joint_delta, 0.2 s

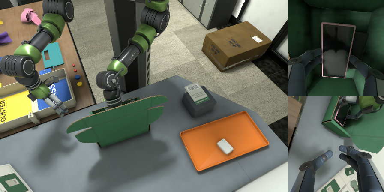R joints -10 12 86 2 -97 -62, 563 -49 151, 20 63 -75, 23 71 66, 15, tips 0 -16 146, 12 16 147, -12 15 146. L joints -16 -2 85 -36 -62 -115, 487 162 40, 0 0 -100, 79 61 0, 67, tips 0 41 145, 12 -43 146, -12 -43 146. Torso joints 823. Base. Camera 806 386 821, -52 -17 -84, -30 95 0

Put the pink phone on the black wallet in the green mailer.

R500501499500500500501t500500501i500500500m500501501 L501502488497509507505t500503500i500497500m500497500 B500500500
